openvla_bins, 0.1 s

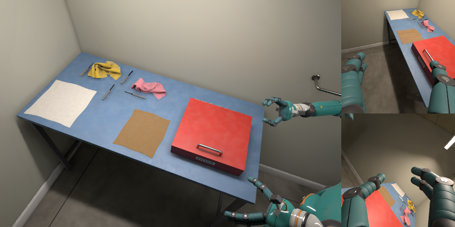R 411 -6 906, -94 4 -35, 2 -98 -18, 52, tips 0 -35 145, 12 34 146, -12 34 146. L 223 264 664, -68 -10 73, 63 -59 51, 126, tips 0 75 145, 12 -74 147, -12 -74 147. Base. Camera 1053, 7 -60 -79

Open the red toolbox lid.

116 132 137 107 134 132 107 128 128 128 128 128 128 128 128 128 128 128 128 128 128 128 255 128 128 128 128 128 128 128 128 128 128 128 128
